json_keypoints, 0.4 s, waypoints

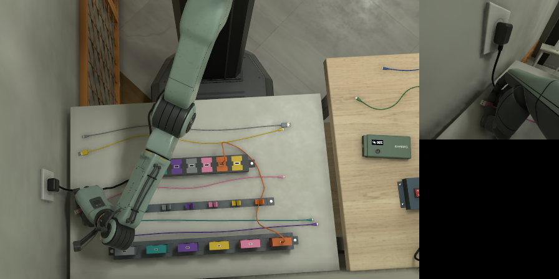R 531 -432 847, 13 -40 -91, -95 -32 0, 2, tips 23 41 127, 25 70 130, 8 54 75, -13 52 67. Base. Camera 617 -51 2269, -20 1 -98, 5 100 0
{"arm": {"points": [514.8, -384.5, 955.6, 541.1, -428.8, 846.7, 520.4, -435.8, 846.7], "thumb": [23.4, 41.4, 127.3], "index": [24.8, 70.3, 129.6], "middle": [8.1, 54.4, 75.3], "ring": [-13.4, 52.2, 66.9]}, "base": [0.0, 0.0, 0.000]}

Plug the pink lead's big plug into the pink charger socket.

{"arm": {"points": [513.7, -385.0, 958.8, 539.0, -429.4, 849.7, 520.0, -435.8, 849.8], "thumb": [23.6, 48.3, 124.7], "index": [25.8, 63.7, 126.9], "middle": [8.2, 54.4, 75.2], "ring": [-13.3, 52.3, 66.8]}, "base": [0.1, 0.0, 0.000]}
